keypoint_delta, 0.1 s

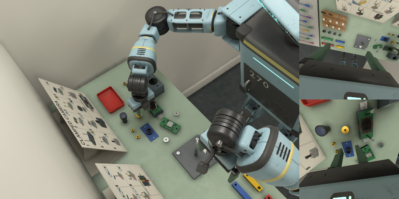R -131 1101 673, -1 100 -1, 81 1 58, 38. L 120 803 305, 0 100 0, -58 0 81, 110. Base. Camera 1208, -8 83 55, 100 9 0

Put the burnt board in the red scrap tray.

R520489548502501500502500500 L500500500 B500500500
